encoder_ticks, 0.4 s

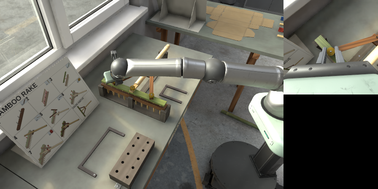R joints 0 74 -30 26 -6 68 69, 811 -203 135, 18 -58 -80, -95 -30 0, 24. Torso joints 476. Camera 743 625 878, -6 -69 -72, -100 8 0
2043,2890,1706,2339,1982,2816,2835,24,476

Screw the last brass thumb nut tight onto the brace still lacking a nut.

2044,2888,1708,2342,1985,2814,2835,35,475
